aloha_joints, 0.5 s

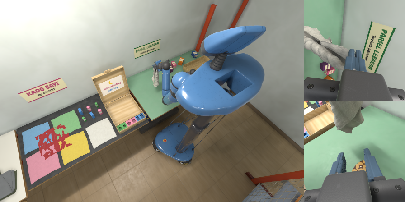R joints 14 -11 114 58 -80 -70, 459 -118 1066, 47 75 -47, 84 -54 0, 40. L joints -22 17 133 -17 -103 101, 558 90 1279, 76 0 -65, 65 -1 76, 2. Torso joints 835. Base. Camera -315 749 2323, 43 -33 -84, -54 -84 5
[-0.385, 0.305, 2.327, -0.295, -1.790, 1.755, 0.02, 0.246, -0.199, 1.995, 1.016, -1.405, -1.217, 0.43, 0.835, 0.000, 0.000, 0.000]

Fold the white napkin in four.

[-0.380, 0.308, 2.321, -0.286, -1.795, 1.543, 0.00, 0.246, -0.199, 1.995, 1.017, -1.405, -1.217, 0.43, 0.835, 0.000, 0.000, 0.000]
